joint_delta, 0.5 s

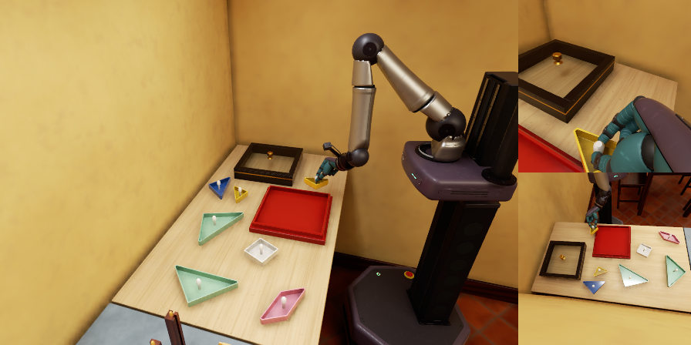R joints 18 52 17 131 56 -59 37, 438 -127 100, 52 -4 -85, -6 -100 0, 3, tips 15 34 124, 16 60 126, 7 44 66, -10 42 58, -22 41 53. Torso joints 756. Base. Camera 603 1034 834, 6 -85 -52, -100 -5 -2

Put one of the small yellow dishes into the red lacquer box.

R429520555446666462473497t501507498i501493498m500500500r500501500l500500500 B500500500
